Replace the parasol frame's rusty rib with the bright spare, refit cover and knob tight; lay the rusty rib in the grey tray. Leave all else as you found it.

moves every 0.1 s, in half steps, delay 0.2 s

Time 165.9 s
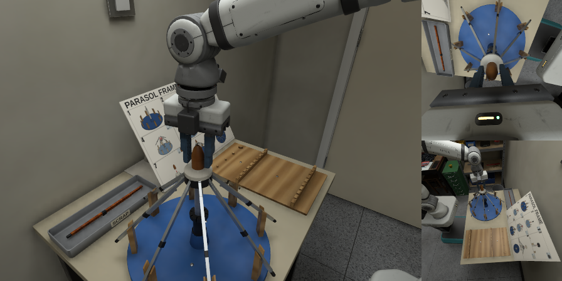C530 R493575357500600500598500481035e572490314

R500500500501386499500
R500500500500386500500
R501498499500386500500
R500500500499386499500
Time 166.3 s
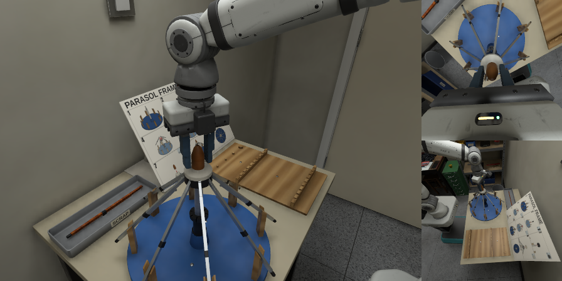C530 R493575357500600500580500560035e571490314

R500500500499386499500
R500500500500388500500
R500500500500388500500
R500498500501386499500
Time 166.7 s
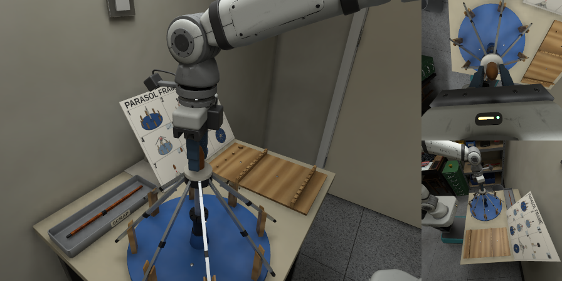C530 R493575357500600500510500599035e571490314

R500500500501386499500
R500500500500386500500
R500500500500386500500
R500500500500386500500
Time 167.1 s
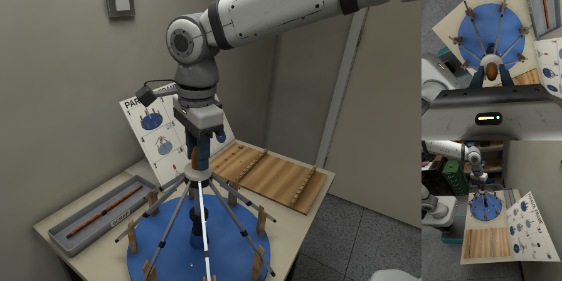C530 R493575357500600500434500575035e571490314

R500500500499386499500
R500498500499386499500
R500500500500386500500
R501500499500386500500
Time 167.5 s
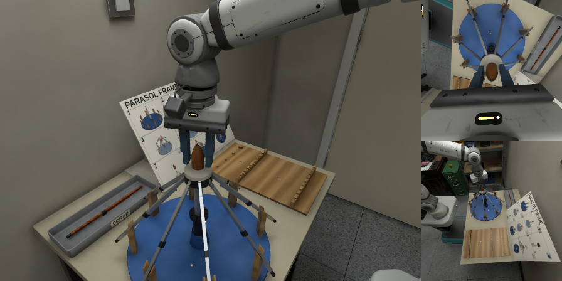C530 R493575357500600499400500492035e571491314

R501498499500394500477
R500500500500428500500
R500500500500466500500
R500500500500490500500
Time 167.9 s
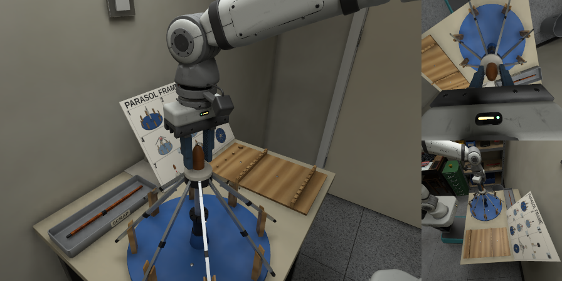C530 R493575357500600500427500432027e571490314

hold
hold
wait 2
R499500499500546500500
R499500499500592500500
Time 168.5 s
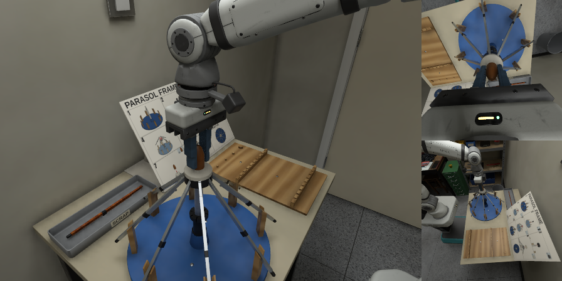C530 R493575357500600500433500426025e571490314

R500500500501612501500
R500500500501612501500
R500500500500614500500
R500500500500614500500
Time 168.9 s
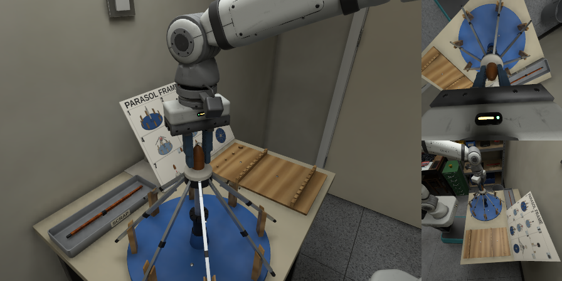C530 R493575357500600500402500479025e571490314

R500500500501614501500
R500500500501614501500
R500500500501614501500
R500500500501614501500
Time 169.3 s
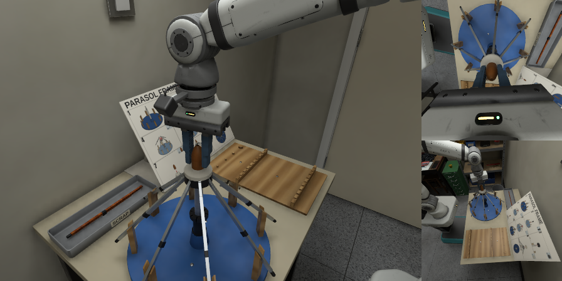C530 R493575357500600500418500558025e571491314

R500500500501614501500
R500500500501614501500
R501500499501614501500
R501498499501614501500
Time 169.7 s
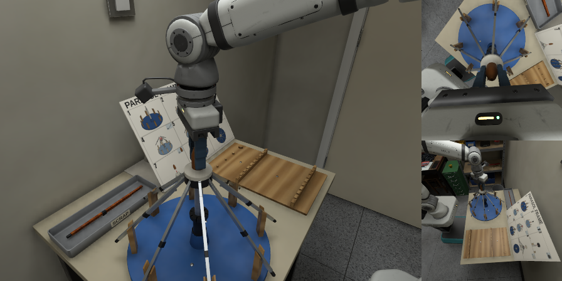C530 R493575357500600499487501599025e571491314

R501498499501614501500
R501498499501614501500
R501498499501614501500
R501498499500614500500
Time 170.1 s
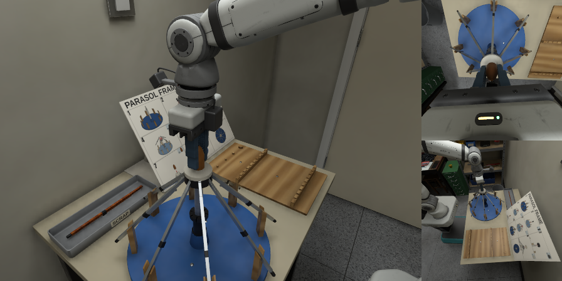C530 R493575357500600500572500570025e571491314

R500498497500614500500
R500498497501614501500
R500498497501614501500
R500498497500614500500
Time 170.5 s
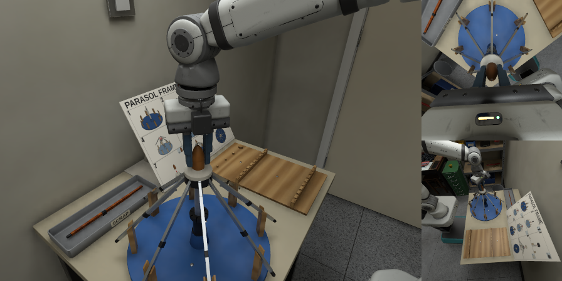C530 R493576357500600500600500505025e571491314

R500498497500614500500
R500498497501614501500
R499498499501614501500
R499498499501614501500
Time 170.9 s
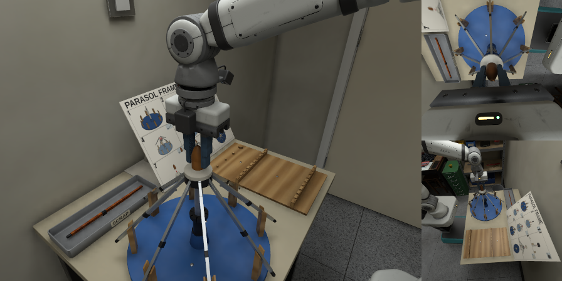C530 R493576357500600500571500430025e571491314

R499498499501614501500
R499498499501606501500
R499498499501572501500
R499498499501534501510
